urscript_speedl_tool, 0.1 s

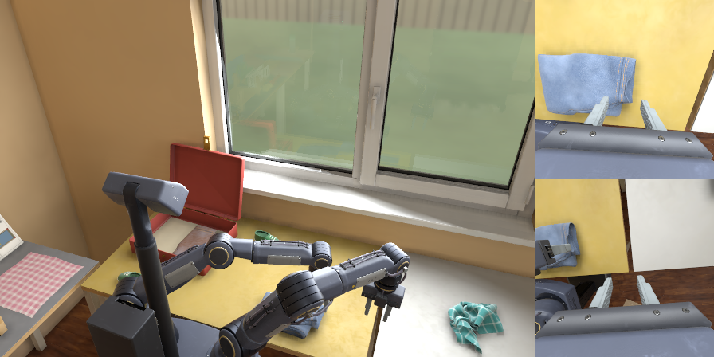R 295 1042 910, -9 99 4, 92 10 -39, 44. L 129 1149 1045, -4 100 1, 92 4 -38, 57. Base. Camera 1245, -2 52 85, 100 3 0

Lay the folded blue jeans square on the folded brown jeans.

speedl(in_tool([0.000, 0.000, 0.000, 0.00, 0.00, 0.00]), a=5) # right
rq_move(153) # right
speedl(in_tool([0.015, -0.044, 0.060, 0.28, 0.06, 0.00]), a=5) # left
rq_move(89) # left
set_base([0.000, 0.000, 0.00])
